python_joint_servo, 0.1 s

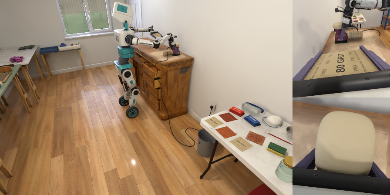R joints 77 36 -65 69 -117 83 31, 667 -282 977, 37 -1 -93, -4 -100 -1, 98. L joints 90 39 -91 56 -19 67 -84, 621 113 1124, 11 -94 -31, -99 -12 0, 111. Torso joints 388. Base. Camera -663 -2269 1669, 34 79 -52, 91 -42 -4
right.servo_j([1.339, 0.627, -1.136, 1.202, -2.042, 1.442, 0.544])
right.gripper.move(0.098)
left.servo_j([1.568, 0.689, -1.597, 0.985, -0.323, 1.171, -1.458])
left.gripper.move(0.111)
torso.move(0.388)
base.move(0.000, 0.000, 0.000)

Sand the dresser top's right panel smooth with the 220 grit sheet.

right.servo_j([1.294, 0.664, -1.146, 1.259, -2.037, 1.437, 0.564])
right.gripper.move(0.088)
left.servo_j([1.569, 0.678, -1.598, 0.970, -0.324, 1.176, -1.456])
left.gripper.move(0.100)
torso.move(0.386)
